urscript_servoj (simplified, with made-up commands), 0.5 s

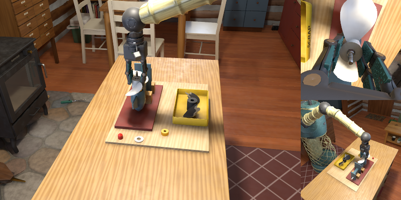R joints 127 15 -12 58 1 -67 -91, 923 -520 177, 1 0 -100, 95 -31 0, 39. Torso joints 597. Camera 1005 481 720, -11 -83 -54, -99 14 -2
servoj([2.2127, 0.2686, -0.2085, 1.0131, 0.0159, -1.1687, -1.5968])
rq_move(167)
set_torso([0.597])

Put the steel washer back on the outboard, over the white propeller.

servoj([2.2139, 0.2685, -0.2079, 1.0136, 0.0157, -1.1700, -1.5963])
rq_move(133)
